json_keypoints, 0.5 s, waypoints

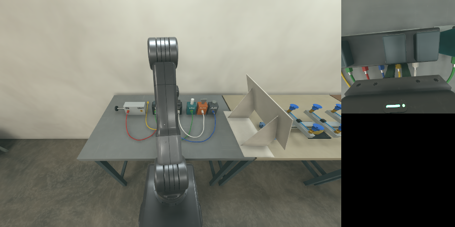R 592 -18 58, 17 0 -99, 0 -100 0, 16. Base. Head 0 45. Camera -86 0 708, 71 0 -71, 0 -100 0
{"arm": {"points": [571.3, -17.8, 175.8, 591.8, -0.2, 57.5, 591.9, -35.8, 57.6]}, "base": [0.0, 0.0, 0.000], "head": [0.001, 0.782]}

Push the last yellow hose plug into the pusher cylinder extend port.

{"arm": {"points": [567.2, -17.7, 185.6, 587.8, 7.4, 67.4, 587.9, -43.2, 67.5]}, "base": [-0.4, 0.0, 0.000]}
